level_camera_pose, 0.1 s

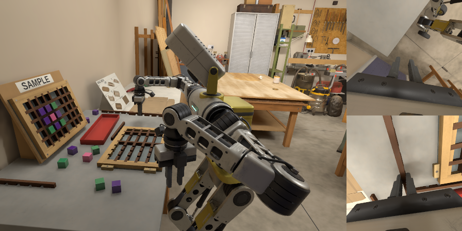R -195 467 1283, 0 100 1, -6 1 -100, 11. L 17 405 531, 0 100 1, 93 0 37, 23. Base. Camera 536, 1 35 94, 100 -3 0
R451617571500600501494501400011 L504601383500600501593500537023 B500500500

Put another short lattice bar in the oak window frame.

R451617554501600500493500400000
